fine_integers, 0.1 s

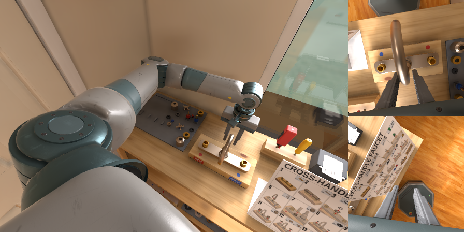R 463 -277 407, 0 0 -100, -82 -58 -1, 40. L 566 183 205, 1 -1 -100, -25 97 -1, 34. Base. Head 47 48. Camera 110 57 815, 45 49 -75, 73 -68 0
46308,-27682,40656,-27852,14447,-49,3953,56619,18314,20483,-3953,31090,-108,3371,0,0,0,8250,8402

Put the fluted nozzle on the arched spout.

46305,-27689,40650,-27857,14447,-59,3953,57981,18745,20698,-3927,31102,-105,3371,-11,12,3,8250,8402
